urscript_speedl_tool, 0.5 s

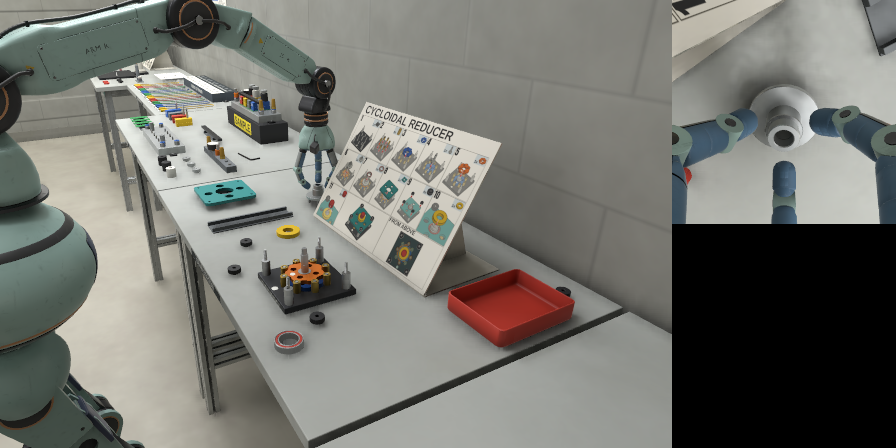R -49 447 1230, 1 100 0, -86 1 52, 42, tips 0 -30 147, 25 14 147, -25 14 146. Base. Camera 1305, 0 42 91, 100 0 0

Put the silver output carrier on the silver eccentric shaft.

speedl(in_tool([0.000, 0.001, 0.036, 0.00, 0.00, 0.00]), a=5)
rq_move(179)
set_thumb([0.000, 0.000, 0.000])
set_index([0.000, 0.000, 0.000])
set_middle([0.000, 0.000, 0.000])
set_base([0.000, 0.000, 0.000])
